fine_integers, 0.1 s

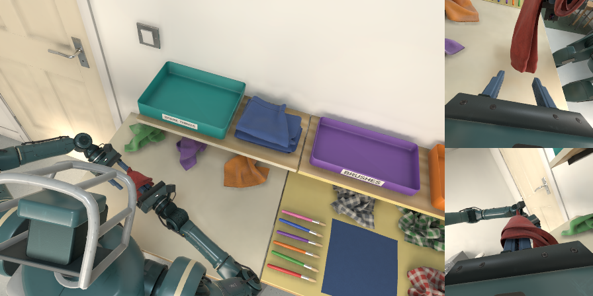R 378 109 216, 34 92 19, 92 -29 -24, 4. L 412 182 108, -12 -80 -58, -99 15 0, 59. Base. Camera -83 -305 1167, 59 14 -80, 33 -94 7
37833,10863,21638,-13553,-7106,-13745,377,41172,18174,10840,15016,-17533,7714,5913,0,0,0

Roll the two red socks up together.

37831,10857,21647,-13549,-7117,-13759,0,41179,18154,10869,15026,-17563,7695,5913,2,-15,0
